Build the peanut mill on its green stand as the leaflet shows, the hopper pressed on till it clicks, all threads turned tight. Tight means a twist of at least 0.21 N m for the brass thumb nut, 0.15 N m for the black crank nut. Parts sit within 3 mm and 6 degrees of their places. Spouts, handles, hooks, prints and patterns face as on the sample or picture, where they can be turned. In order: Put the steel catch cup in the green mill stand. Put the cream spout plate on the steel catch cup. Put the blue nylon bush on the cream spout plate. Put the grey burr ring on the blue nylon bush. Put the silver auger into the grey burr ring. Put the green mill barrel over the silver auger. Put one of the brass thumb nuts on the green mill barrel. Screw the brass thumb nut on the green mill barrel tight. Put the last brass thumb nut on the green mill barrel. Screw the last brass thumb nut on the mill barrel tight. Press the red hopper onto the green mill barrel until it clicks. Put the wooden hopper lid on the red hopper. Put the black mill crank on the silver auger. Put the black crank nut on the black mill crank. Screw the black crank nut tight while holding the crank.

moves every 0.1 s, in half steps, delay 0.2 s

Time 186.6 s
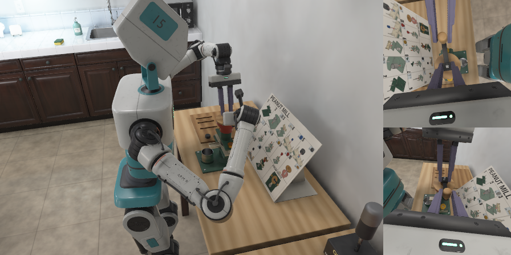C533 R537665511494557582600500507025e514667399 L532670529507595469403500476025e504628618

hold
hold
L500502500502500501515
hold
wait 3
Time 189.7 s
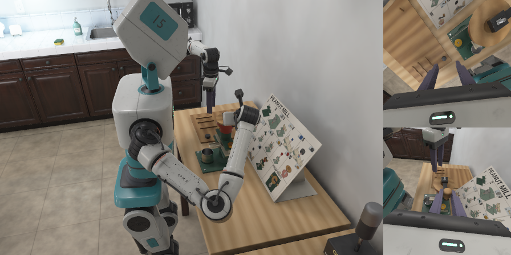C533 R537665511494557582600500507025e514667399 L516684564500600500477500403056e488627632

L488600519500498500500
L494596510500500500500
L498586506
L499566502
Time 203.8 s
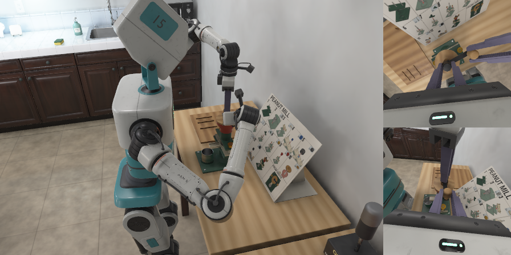C533 R537665512494557582600500508025e514667399 L532667530499600498477498403028e499598598

L497500501498606499500e517526505
L497500501500604500500
L499500502500604500500
L499500502500606500500
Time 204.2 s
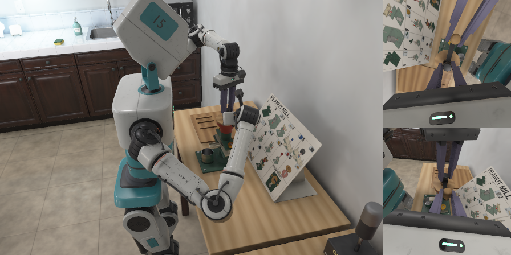C533 R537665512494557582600500507025e514667399 L532667530499600498414498448028e504605600

L499500502498606499500e514524502
L499500502499606497500
L499500502501606498500
L499500502501606498500
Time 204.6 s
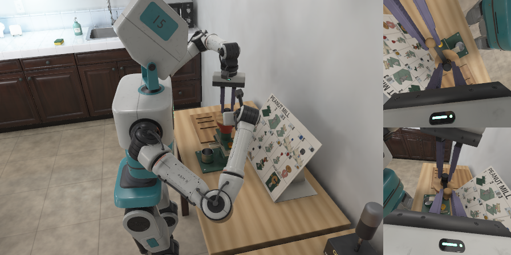C533 R537665512494557582600500507025e514667399 L532667530499600498403500525028e507611601

L499500502501604498500e513524499
L499500502501604498500
L499500502501606498500e505508498
L502500501501606498500e500500500
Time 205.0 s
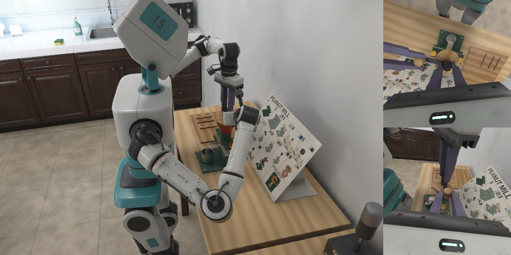C533 R537665512494557582600500507025e514667399 L532667530499600498450502586028e511617601

L500500500501606498500e501500498
L500500500499606497500e498494499
L500500500499600497511
L502500501501568498500
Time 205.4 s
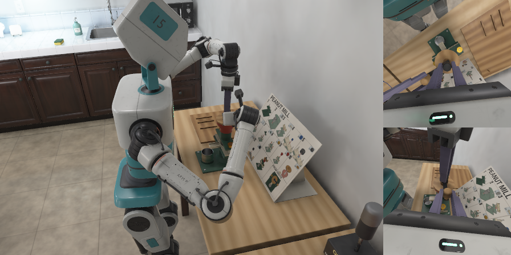C533 R537665511494557582600500507025e514667399 L532667530499600498527502596028e512618601

L500500500500534500500
L500500500500514500500
hold
hold
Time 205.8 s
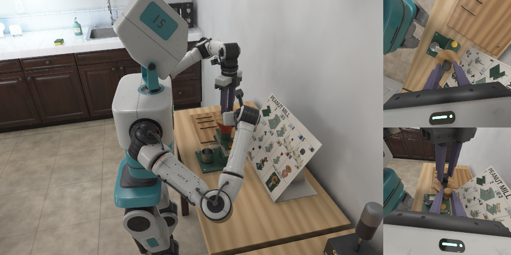C533 R537665511494557582600500507025e514667399 L532667530499600498565502576039e512620600

hold
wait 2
L500500500500452500500e490484503
L500500500501406503500
L500498500501390503500
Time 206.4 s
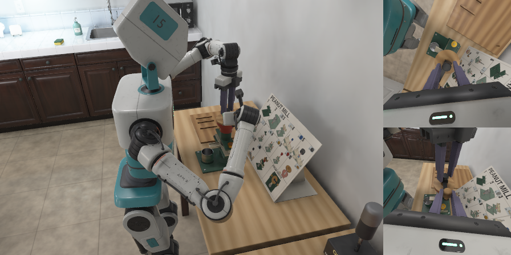C533 R537665511494557582600500507025e514667399 L532667530499600498562502578039e512620600

L500500500501390503500e484470502
L500500500501390503500
L500500500502390501500
L500500500502388501500
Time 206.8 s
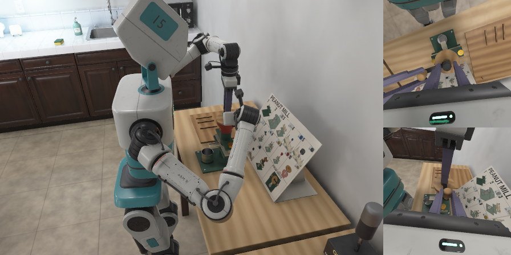C533 R537665511494557582600500507025e514667399 L532667530499600498485501599039e509614601

L500500500501388503500e481470499
L500500500499390502500
L500498500499390502500
L500500500501390503500e481470494
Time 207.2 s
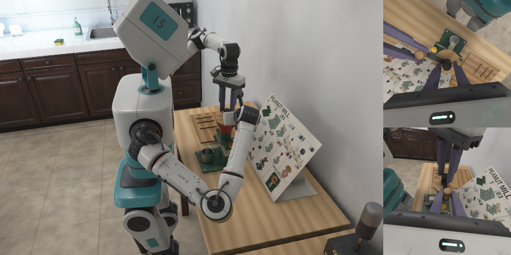C533 R537665511494557582600500507025e514667399 L532667530499600498417500555039e506608600

L500500500501390503500
L500500500502390501500
L500500500502388501500e477466488
L500500500501388503500
